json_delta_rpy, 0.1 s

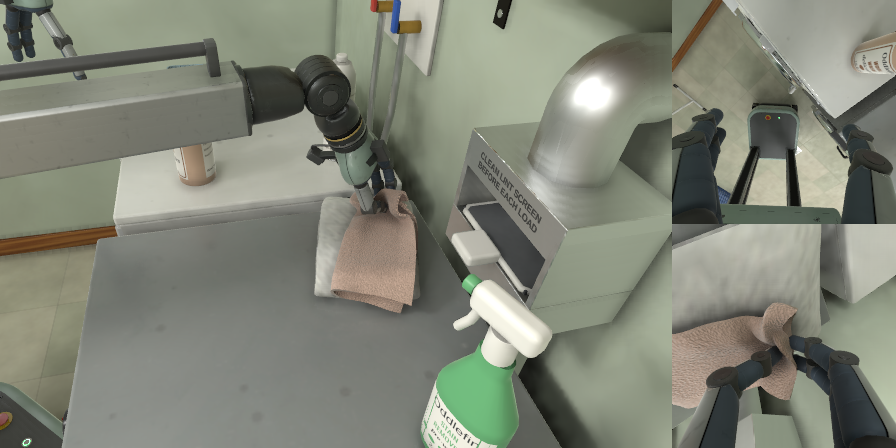R 688 -658 83, 38 -27 -88, 91 27 31, 5, tips 0 -10 144, 12 12 147, -12 13 145. L 554 -71 218, 0 0 -100, 0 -100 0, 126, tips 0 75 145, 12 -74 147, -12 -74 147. Camera 103 -891 563, 67 36 -65, 51 -86 5

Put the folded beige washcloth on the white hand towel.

{"right": {"position": {"x": 1.5, "y": 0.8, "z": 0.5}, "rotation": {"roll": -0.1, "pitch": -0.2, "yaw": 0.0}, "grip": 0.12, "thumb": {"thumb_x": 0.0, "thumb_y": -6.2, "thumb_z": 1.5}, "index": {"index_x": 0.0, "index_y": 6.0, "index_z": 1.0}, "middle": {"middle_x": 0.0, "middle_y": 3.5, "middle_z": 1.0}}}
